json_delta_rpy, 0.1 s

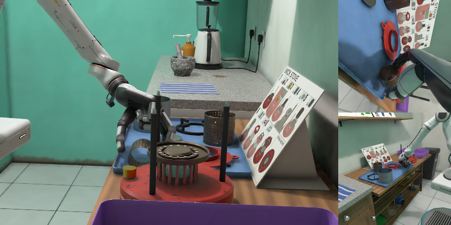R 622 -45 58, 10 -70 -71, 99 15 0, 95, tips 21 8 177, 34 124 178, 9 124 178, -14 57 94, -30 55 85. Camera 901 -1369 492, -15 96 -24, 99 16 3

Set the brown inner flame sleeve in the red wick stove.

{"arm": {"position": {"x": 0.6, "y": -2.6, "z": -2.3}, "grip": 0.69}}
